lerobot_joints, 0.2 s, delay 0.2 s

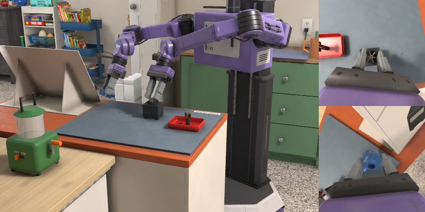R joints 72 60 103 109 -101 -83 -78, 588 -256 73, 52 -1 -85, -37 -90 -22, 54. L joints 108 13 67 98 -88 -85 -56, 560 0 97, 58 8 -81, 14 -99 0, 33. Torso joints 647. Base. Camera 1650 1156 568, -66 -68 -31, -71 70 -2
{"right_j1.pos": 71.8, "right_j2.pos": 60.0, "right_j3.pos": 102.9, "right_j4.pos": 109.0, "right_j5.pos": -100.5, "right_j6.pos": -83.1, "right_j7.pos": -78.0, "right_grip.pos": 58, "left_j1.pos": 107.6, "left_j2.pos": 13.3, "left_j3.pos": 66.6, "left_j4.pos": 98.0, "left_j5.pos": -87.9, "left_j6.pos": -84.8, "left_j7.pos": -56.1, "left_grip.pos": 35, "t1.pos": 646.6, "forward.pos": 0.0, "left.pos": 0.0, "turn_left.pos": 0.0}

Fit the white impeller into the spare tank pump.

{"right_j1.pos": 71.8, "right_j2.pos": 60.0, "right_j3.pos": 102.9, "right_j4.pos": 109.0, "right_j5.pos": -100.5, "right_j6.pos": -83.1, "right_j7.pos": -78.0, "right_grip.pos": 47, "left_j1.pos": 107.1, "left_j2.pos": 13.0, "left_j3.pos": 66.0, "left_j4.pos": 97.9, "left_j5.pos": -88.7, "left_j6.pos": -84.1, "left_j7.pos": -55.8, "left_grip.pos": 60, "t1.pos": 646.4, "forward.pos": 0.0, "left.pos": 0.0, "turn_left.pos": 0.0}
